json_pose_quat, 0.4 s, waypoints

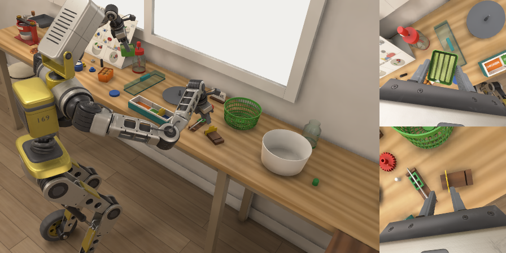R 609 -235 93, 36 -2 -93, -8 -100 0, 34. L 507 331 245, 40 3 -91, -37 -91 -19, 59. Base. Camera -325 -1254 1081, 51 62 -60, 81 -59 8
{"right": {"position": [0.609, -0.235, 0.093], "rotation": [0.005, 0.982, -0.038, 0.185], "gripper": 0.034}, "left": {"position": [0.507, 0.331, 0.245], "rotation": [0.059, -0.957, 0.204, -0.198], "gripper": 0.059}, "base": [0.000, 0.000, 0.000]}

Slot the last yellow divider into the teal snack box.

{"right": {"position": [0.616, -0.249, 0.085], "rotation": [0.011, 0.981, -0.053, 0.187]}, "left": {"position": [0.507, 0.331, 0.246], "gripper": 0.056}}
